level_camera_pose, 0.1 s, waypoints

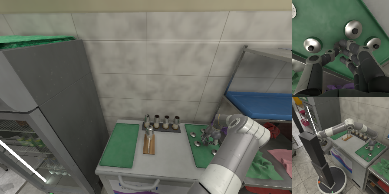R 543 845 601, -4 100 8, -51 -9 86, 9, tips 0 -16 175, 30 5 177, 0 16 178, -30 9 177. Base. Camera 902, 0 54 84, 100 0 0
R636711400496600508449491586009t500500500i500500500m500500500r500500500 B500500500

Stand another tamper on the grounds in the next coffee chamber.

R636710400496600507449492586000t500503499m500498499r500501500 B500500499
